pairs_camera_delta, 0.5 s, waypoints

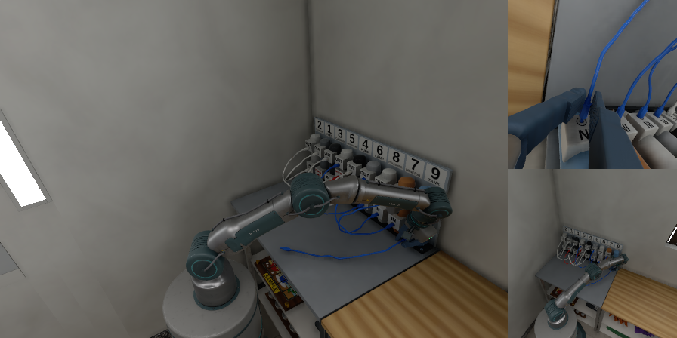R 539 256 1061, 0 62 79, -46 -70 55, 12. Base. Camera 867, -13 -87 -48

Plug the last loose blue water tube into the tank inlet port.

position x=+5 y=-2 z=+1 rotation rx=+0.1 ry=+0.2 rz=-0.2 grip=-2 | base forward=+0 left=+0 turn_left=+0.0
